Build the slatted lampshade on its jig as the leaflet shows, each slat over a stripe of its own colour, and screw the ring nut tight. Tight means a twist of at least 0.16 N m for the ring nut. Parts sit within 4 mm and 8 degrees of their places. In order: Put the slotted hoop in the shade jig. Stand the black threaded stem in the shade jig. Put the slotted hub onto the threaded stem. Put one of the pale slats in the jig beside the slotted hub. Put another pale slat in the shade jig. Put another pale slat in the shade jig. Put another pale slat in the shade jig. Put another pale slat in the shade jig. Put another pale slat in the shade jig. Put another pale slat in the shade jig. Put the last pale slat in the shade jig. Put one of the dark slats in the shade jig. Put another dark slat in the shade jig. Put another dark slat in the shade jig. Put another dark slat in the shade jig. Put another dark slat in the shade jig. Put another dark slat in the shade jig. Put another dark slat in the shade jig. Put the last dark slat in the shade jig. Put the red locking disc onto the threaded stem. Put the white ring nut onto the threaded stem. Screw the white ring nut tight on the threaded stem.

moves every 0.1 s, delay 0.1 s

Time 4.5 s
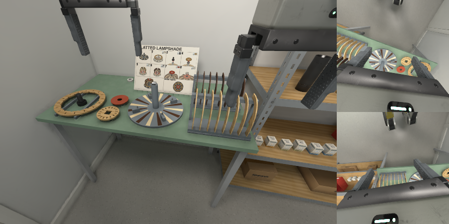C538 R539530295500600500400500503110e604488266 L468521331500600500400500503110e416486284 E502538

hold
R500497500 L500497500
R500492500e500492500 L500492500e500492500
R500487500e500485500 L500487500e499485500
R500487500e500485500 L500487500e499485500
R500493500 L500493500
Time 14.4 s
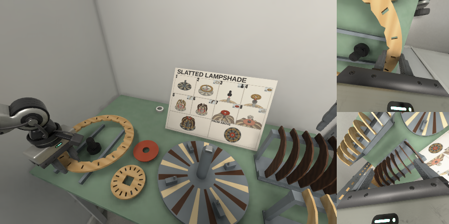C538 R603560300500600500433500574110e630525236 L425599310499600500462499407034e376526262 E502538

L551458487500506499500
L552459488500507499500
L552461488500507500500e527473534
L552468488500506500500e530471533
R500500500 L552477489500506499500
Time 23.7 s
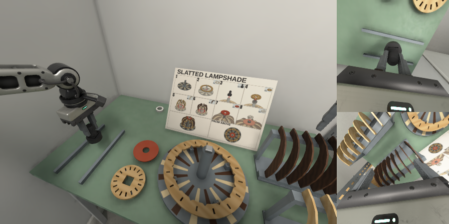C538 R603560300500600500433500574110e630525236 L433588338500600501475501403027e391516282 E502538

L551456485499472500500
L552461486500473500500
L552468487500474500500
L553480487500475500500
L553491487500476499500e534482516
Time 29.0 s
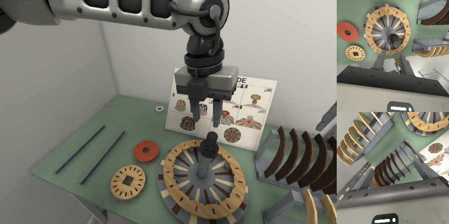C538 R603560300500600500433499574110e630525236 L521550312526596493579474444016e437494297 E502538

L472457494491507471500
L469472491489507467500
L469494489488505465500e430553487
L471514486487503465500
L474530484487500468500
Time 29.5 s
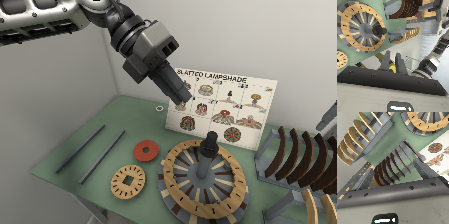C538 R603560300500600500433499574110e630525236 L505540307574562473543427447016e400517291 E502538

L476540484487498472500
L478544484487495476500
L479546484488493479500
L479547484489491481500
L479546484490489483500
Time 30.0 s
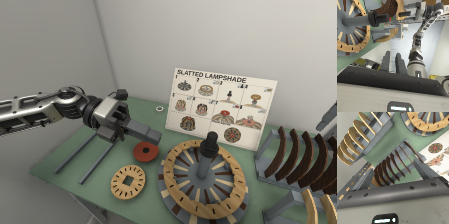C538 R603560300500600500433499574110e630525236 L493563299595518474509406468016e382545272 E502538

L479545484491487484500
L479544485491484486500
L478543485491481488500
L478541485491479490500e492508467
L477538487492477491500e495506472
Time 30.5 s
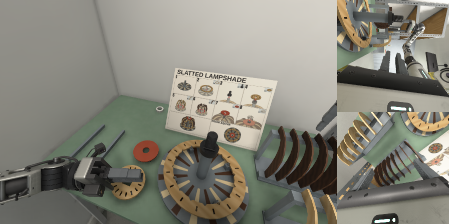C538 R603560300500600500433500574110e630525236 L481586291599491505492402485016e376555251 E502538

L476536488492474493500e496505474
L475533490492471495500
L475532493492468497500
L475530496491465499500
L475530499490464502500
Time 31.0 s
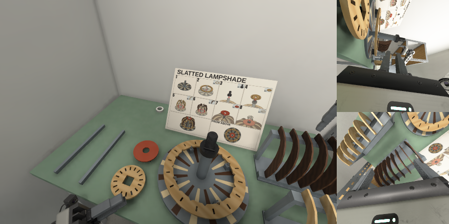C538 R603560300500600500433500574110e630525236 L468603286581488558489401494016e376559238 E502538

L476530502489464506500
L479528504489467508500
L485524505491473509500
L490518505493481509500
L495511503495490506500
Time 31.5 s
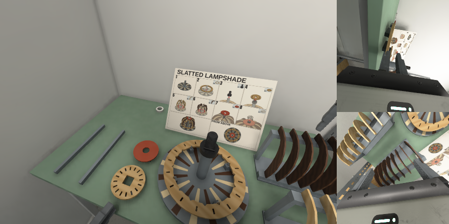C538 R603560300500600500433500574110e630525236 L458617287540509591502400509016e380568228 E502538

L498505502498496503500
hold
hold
hold
L503502506
L505504512
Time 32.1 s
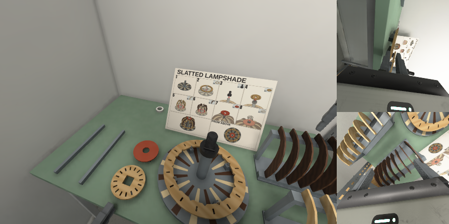C538 R603560300500600500433500574110e630525236 L458618288537512592504401511016e381569227 E502538

L505503514e505508507
L505502513
L505501512
L504500510
L503500507
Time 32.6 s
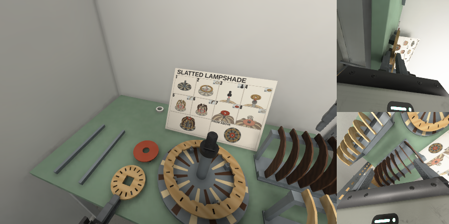C538 R603560300500600500433500574110e630525236 L461620295537512592504401511016e383573230 E502538

L502500505500500500496
L500500503503499499500
L500500501506499498486
L500500500507500497500
L500502500506501497500
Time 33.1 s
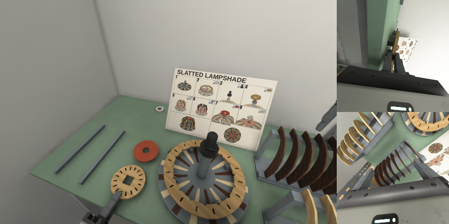C538 R603560300500600500433500574110e630525236 L461620297536505593502400505008e385575230 E502538

L500501500504500498500
hold
L500498499500500500500
L501494500500501500500
L501483501501503500500
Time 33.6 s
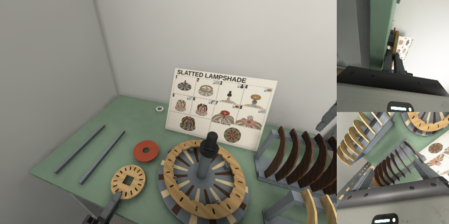C538 R603560300500600500433500574110e630525236 L461619297537500593500400500008e385576230 E502538

L503470501502506500500
L508458503503515499500
L514452505505524498500
L519453507506529498500
L522459507505531498500
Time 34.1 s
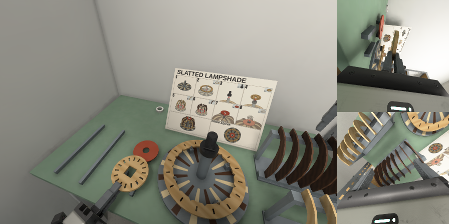C538 R603560300500600500433500574110e630525236 L466600298560495580498400495008e376560237 E502538

L523465507504529498500
L523469507503527498500
L523472508502524498500
L524473509501523498500
L526473509501522498500
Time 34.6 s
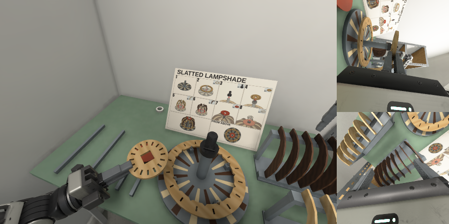C538 R603560300500600500433500574110e630525236 L478583302590488541491401492008e375555247 E502538

L529473510501522499500
L533472512500523500500
L538472514499524500500e524497556
L542473516499524502500e532493561
L545476517499523504500e540490561
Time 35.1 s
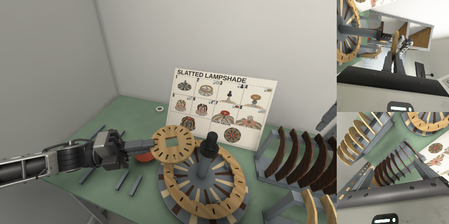C538 R603560300500600500433500574110e630525236 L496568309599487500487401496008e386555273 E502538

L546484517499521506500e547488558
L545493517499519507500e551487551
L535502513500514507500e544489537
L524508508500510506500
L512508504500505504500
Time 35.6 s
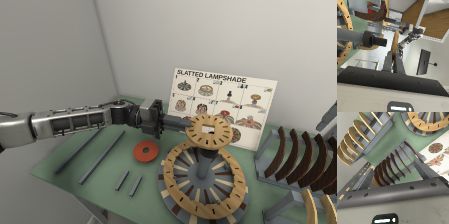C538 R603560300500600500433500574110e630525236 L517564317594498466498400500008e409549296 E502538

L505504502
L501501501500500500500
hold
hold
hold
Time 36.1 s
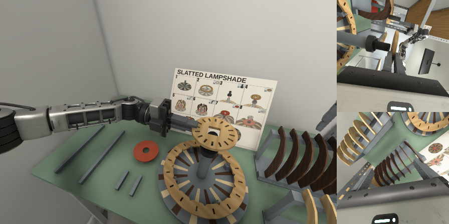C538 R603560300500600500433500574110e630525236 L520565318593500463500400500008e411549298 E502538

L500501499
L500503499500499500500
L500505499
L499505500
L500506500
L500506500
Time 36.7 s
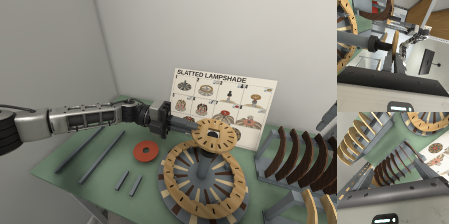C538 R603560300500600500433500574110e630525236 L519568318593500464500400500008e411550297 E502538

L500506500
L500505500
L500506500
L500506500
L500506500
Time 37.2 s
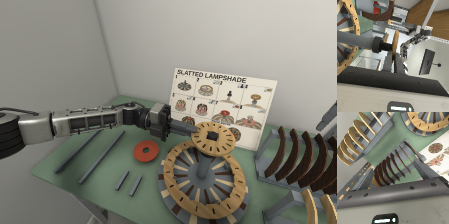C538 R603560300500600500433500574110e630525236 L519571318593500464500400500008e412552297 E502538

L500505500
L500506500
L500506500
L500506500
L500505500
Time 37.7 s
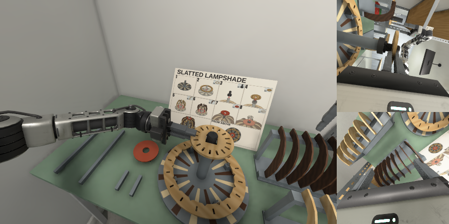C538 R603560300500600500433500574110e630525236 L519574318593500464500400500008e412554297 E502538

L500506500
L500506500
L500506500
L500505500
L500505500
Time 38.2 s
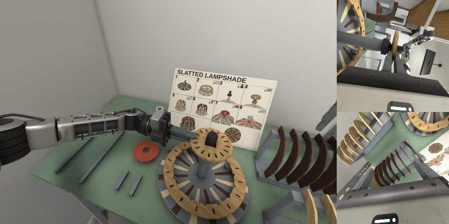C538 R603560300500600500433500574110e630525236 L519577318593500464500400500008e413555296 E502538

L500506500
L500506500
L500506500
L500504500
hold
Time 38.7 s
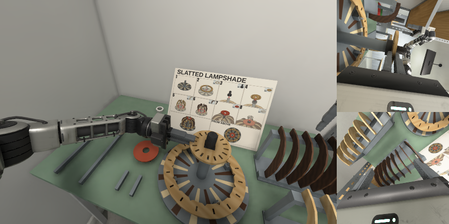C538 R603560300500600500433500574110e630525236 L519580318593500464500400500008e414557296 E502538

hold
L500501500500500500511
hold
hold
hold
L498499501
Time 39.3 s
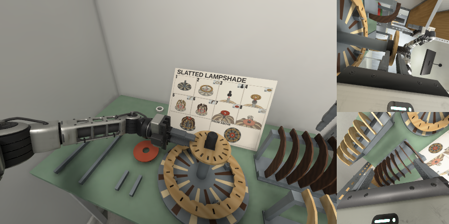C538 R603560300500600500433500574110e630525236 L519580318593500464500400500019e414557296 E502538

L493499502
L480499506501500503500
L464498510502499507500
L450497511503499512500
L443495509504499518500e465462487
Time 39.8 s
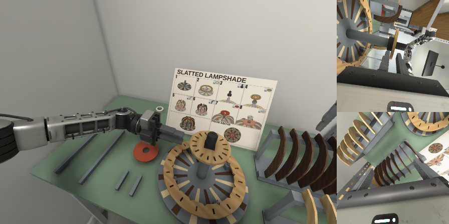C538 R603560300500600500433500574110e630525236 L505579321593510465510400498019e405551293 E502538

L442493507504498522500e465456483
L442492504505497525500e468455480
Re500501500 L441492502505497527500e472458477
L440491501505496528500e476462475
L440490500505496528500e479467473
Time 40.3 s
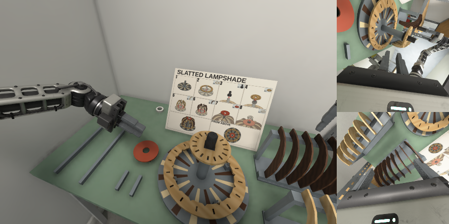C538 R603560300500600500433500574110e630525236 L474575323581553473553415492019e388529282 E502538

L440490499506496528500e483473474
L440489498506496528500e485476473
L439488497506496528500
L438488497506496527500
L438488496506495526500
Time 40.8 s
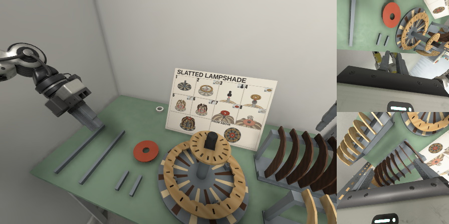C538 R603560300500600500433500574110e630525236 L442569322547587487587452490019e380518267 E502538

L437487496506496525500
L436486495505496524500
L437487494505497522500
L439488494504498519500
L449490495503499515500e494503483
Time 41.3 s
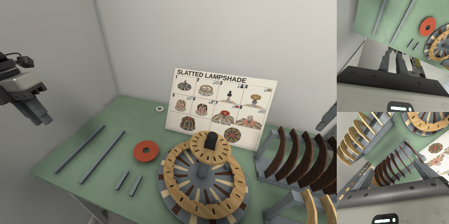C538 R603560300500600500433500574110e630525236 L409562319510599498599490494019e375520255 E502538

L464493496502500510500
L480496498501500506500
L492498500
hold
L500500500
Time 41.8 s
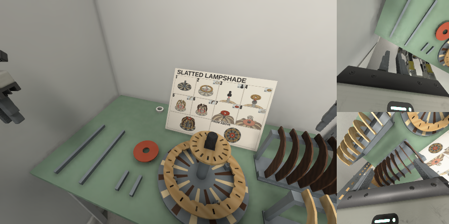C538 R603560300500600500433500574110e630525236 L398560318500600500600500495019e374520252 E502538

hold
B500500496
B500500485
B500500470
L501500501 B500500454
R501500499 L502500501 B499500442
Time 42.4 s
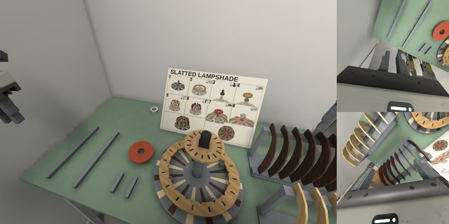C538 R603560300500600500433500574110e630525236 L398560318500600500600500495019e374520252 E502538

B499500434
R501500499 B500500430
B500500430
L500500501 B500500434
B499500443
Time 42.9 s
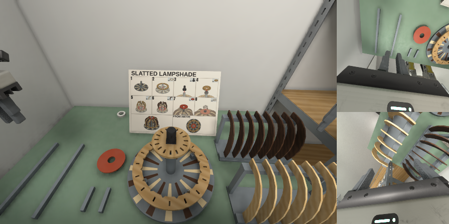C538 R603560300500600500433499574110e630526236 L399560318500600500600500495019e374520252 E502538

B499500455
L499500499 B500500470
R499500501 B500500485
R499500502 L498500499
R499500501
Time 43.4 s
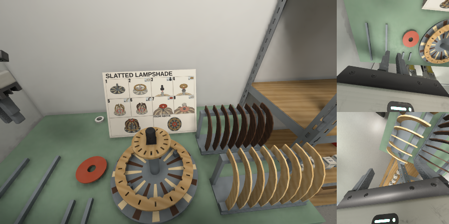C538 R603560300500600500433499574110e630525236 L398560318500600500600500495019e374520252 E502538

hold
hold
R500500500
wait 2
R494499500500497500460
R485499499500494500460
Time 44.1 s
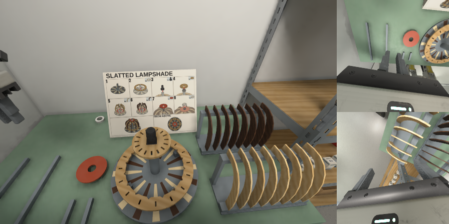C538 R602560300500600500432500573105e630525237 L398560317500600500600500495019e374520252 E502538

R467498498500486500460
R451498498500479500460
R441499497500474500460
R438501497500472500484e488471530
R437504497500471500500
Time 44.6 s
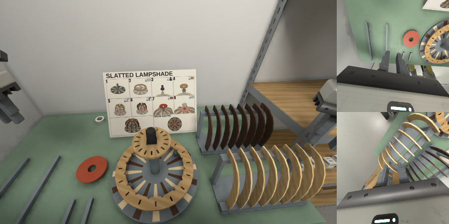C538 R577560299500600500409500542020e626515248 L398560317500600500600500495019e374520252 E502538

R437509497500471500500
R438522498500471501500
R442534499500473501500e469486548
R456543500500479501500e473496542
R473547500500487501500e480507532
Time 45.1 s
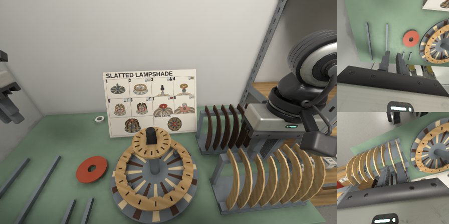C538 R547573298501600500400501495020e613506271 L398560317500600500600500495019e374520251 E502538

R488542500500494501500
R496533500
R499521500
R500511500
hold
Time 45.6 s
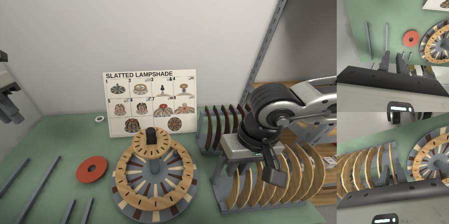C538 R544588298500600500401500490020e609511277 L398560317500600500600500495019e374520252 E502538

R501501500
hold
hold
R500500500500500500480
hold
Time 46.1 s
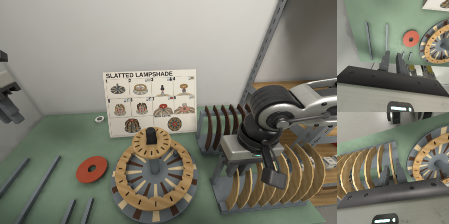C538 R544589298500600500400500490018e609511277 L398560317500600500600500495019e374520252 E502538

hold
hold
hold
R500496500
R500488500
R499474501500502500500
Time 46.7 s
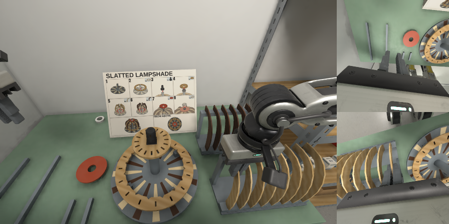C538 R544586298500600500400500490004e610510277 L398560317500600500600500495019e374520251 E502538

R497461503500506500500e500481491
R490452509500516500500e491475496
R483449515500528500500e482472502
R477449522499536500500e474470507
R473449527500541500500e468469509
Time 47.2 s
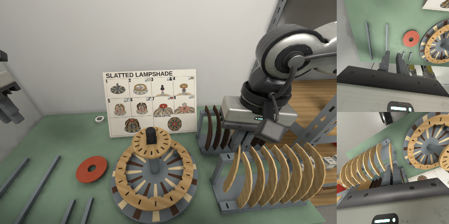C538 R537562304500600500404500528004e603497276 L398560317500600500600500495019e374520252 E502538

R469450530500542500500e462469510
R466453531500541501500e458472510
R464465532501541501500e455478511
R463479531501541500500e453484513
R461491530500540500500e451490514
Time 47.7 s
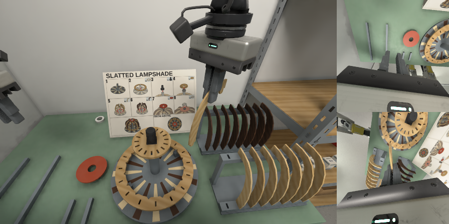C538 R519541320500600500450500587004e580484282 L398560317500600500600500495019e374520252 E502538

R458498528501540500500
R455501525501539500500
R452502521501539500500
R449505516501538500500
R447511511501537501500
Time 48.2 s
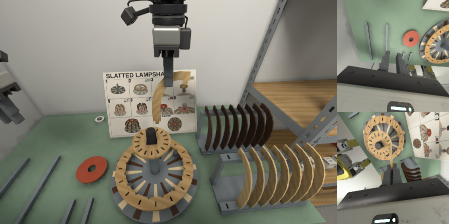C538 R494540332501600500520500598004e551485288 L398560317500600500600500495019e374520251 E502538

R446522504501534501500
R449533499501530500500
R462543496501522500500e470525506
R477549496500513500500e487528512
R490551498e498526513
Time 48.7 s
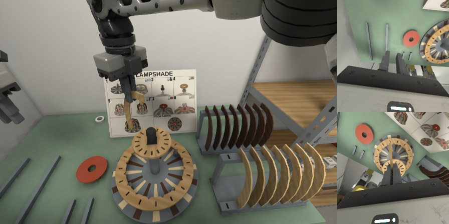C538 R472558331501600500562499578004e531497291 L398560317500600500600500495019e374520252 E502538

R497549500e501523512
R500542500501500500500e505521511
R501532500
R501519500
R500509500
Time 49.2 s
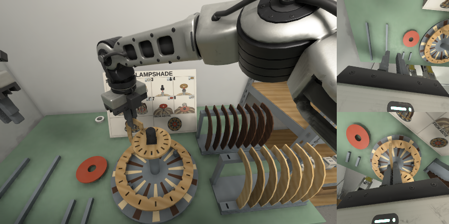C538 R471578331501600501563499577004e532507295 L398560317500600500600500495019e374520251 E502538

R500503500
hold
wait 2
R500501501
R500503501
R500505501
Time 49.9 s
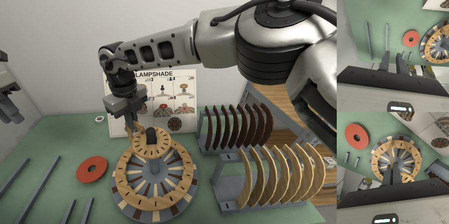C538 R471579331501600501563499577004e532508296 L398560317500600500600500495019e374520252 E502538

R500506500
R499506500
R500506499
R500509500
R500500501
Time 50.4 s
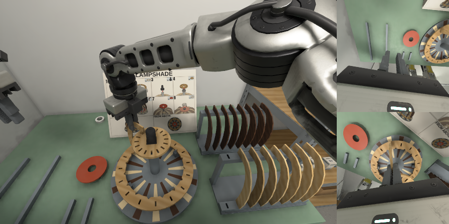C538 R471580332500600501563499577004e532508296 L398560318500600500600500495019e373520252 E502538

R499500501
hold
hold
hold
hold
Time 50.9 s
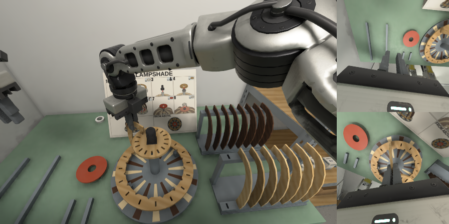C538 R471580332501600501563499577004e531508296 L398560317500600500600500495019e374520252 E502538

R500501499
R500502498499500501500
R500503498
R499505498
R499508498
R499510499
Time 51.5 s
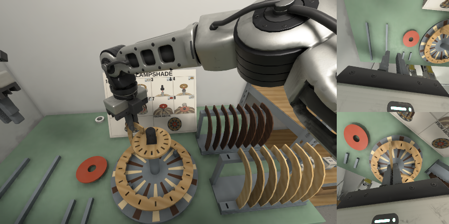C538 R471580331500600501563499577004e532508296 L398560318500600500600500495019e373520252 E502538

R500500501500500500500
R499500500499500500500
hold
hold
hold
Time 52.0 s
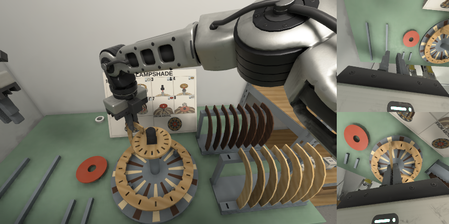C538 R471580331500600501563499577004e532508296 L398560317500600500600500495019e374520252 E502538

hold
R501496500499500500500
R501493499
R500494500
R500497500
hold
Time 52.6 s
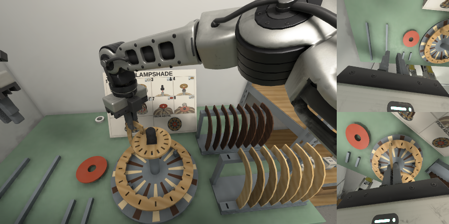C538 R471578331500600500563500577004e532508296 L398560317500600500600500495019e374520252 E502538

hold
hold
R500500501
R500501502
R500503501501500499500
R500505500
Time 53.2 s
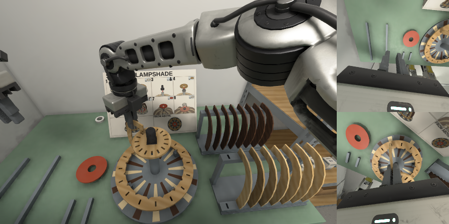C538 R471579331500600500563499577004e532508296 L398560317500600500600500495019e374520252 E502538

R500506500
R500506500
R500506500
R499507500
R499510500
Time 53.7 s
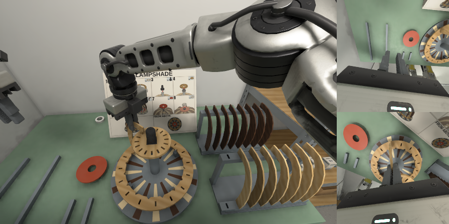C538 R471580332501600501564499577004e531509296 L398560318500600500600500495019e373520252 E502538

R500500500
hold
hold
hold
hold
